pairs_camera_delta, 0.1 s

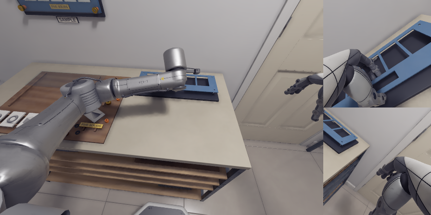R 480 -15 480, 0 66 75, 2 -75 66, 104, tips 9 -10 133, 25 112 135, 6 113 135, -11 113 131. L 77 -112 720, 2 66 75, -10 75 -65, 38, tips 14 -24 134, 25 -78 135, 7 -78 135, -11 -46 60. Base. Camera 516, 0 -67 -75

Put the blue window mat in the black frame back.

R: position x=+0 y=+0 z=+0 ring ring_x=+0 ring_y=+0 ring_z=+0 | L: position x=+0 y=+4 z=+4 grip=-15 thumb thumb_x=+1 thumb_y=-13 thumb_z=-3 index index_x=-1 index_y=+7 index_z=-1 middle middle_x=+0 middle_y=+7 middle_z=-2 ring ring_x=+0 ring_y=+1 ring_z=+1 | base forward=+0 left=+0 turn_left=+0.0
